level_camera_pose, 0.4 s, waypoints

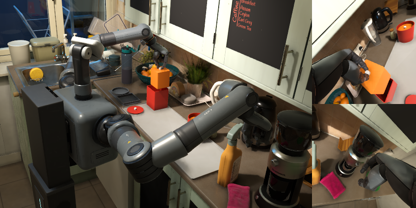R 352 611 938, 0 100 0, 100 0 4, 8, tips 17 29 123, 25 63 125, 6 44 75, -13 41 66. L 51 656 1767, 0 100 -1, -100 0 4, 1, tips 16 -33 123, 24 -57 125, 6 -45 63, -14 -43 56. Base. Camera 1826, 2 45 89, 100 -4 0
R588653485500600500600500504008t500500500i500500500m500500500r500500500 L513664692500600499400500504001t500500500i500500500m500500500r500500500 B500500500

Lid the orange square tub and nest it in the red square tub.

R588653484500600500600500504008m500501500r500500499 L511666695499600500400499504000t503488497i499513495
